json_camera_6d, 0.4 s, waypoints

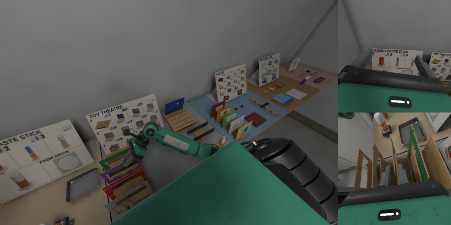R -216 248 562, -61 79 6, -47 -43 77, 18. L -654 159 189, -39 -43 82, 92 -24 31, 110. Base. Head -30 46. Camera 730, 0 -70 -72
{"right": {"position": [-0.216, 0.248, 0.562], "rotation": [-0.633, -0.443, -0.635, -0.474, -0.426, 0.770], "gripper": 0.018}, "left": {"position": [-0.654, 0.159, 0.189], "rotation": [-0.067, -0.871, -0.486, 0.920, -0.242, 0.307], "gripper": 0.110}, "base": [0.000, 0.000, 0.000], "head": [-0.527, 0.799]}

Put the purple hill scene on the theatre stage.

{"right": {"position": [-0.222, 0.256, 0.564], "rotation": [-0.633, -0.444, -0.634, -0.473, -0.426, 0.771], "gripper": 0.018}, "left": {"position": [-0.654, 0.159, 0.189], "rotation": [-0.065, -0.871, -0.487, 0.920, -0.241, 0.308], "gripper": 0.110}, "base": [0.000, 0.000, 0.000], "head": [-0.527, 0.800]}
